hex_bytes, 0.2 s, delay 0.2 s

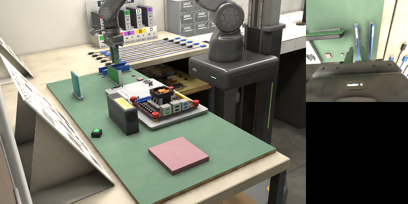R -195 405 1390, 1 100 -1, -50 1 87, 22. Base. Camera 483, -2 41 91, 100 6 0

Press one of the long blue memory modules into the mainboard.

801801808800800800CD4800800800
